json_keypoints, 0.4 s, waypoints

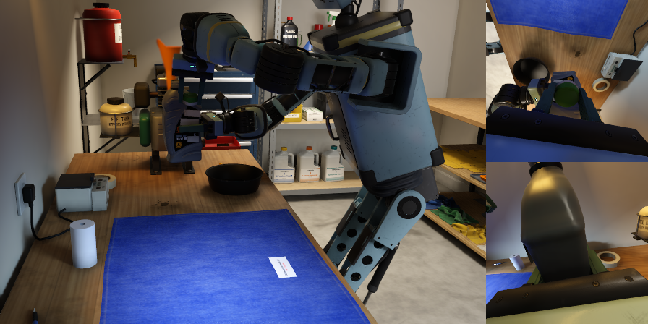R 578 59 1009, 94 33 -2, 33 -94 2, 55. L 538 166 1113, 12 -26 -96, 99 9 10, 41. Base. Camera 413 1581 1353, -2 -96 -29, -100 1 2
{"right": {"points": [464.5, 19.1, 1010.9, 565.3, 94.2, 1008.1, 590.2, 23.0, 1009.7]}, "left": {"points": [523.8, 197.7, 1227.8, 568.3, 169.0, 1115.8, 507.4, 163.7, 1109.8]}, "base": [0.0, 0.0, 0.000]}

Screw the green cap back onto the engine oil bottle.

{"right": {"points": [461.3, 31.2, 973.1, 562.8, 104.1, 970.5, 586.1, 38.1, 972.0]}, "left": {"points": [566.3, 119.6, 1258.2, 593.2, 122.8, 1138.5, 543.7, 108.5, 1138.1]}, "base": [0.1, -0.1, 0.000]}
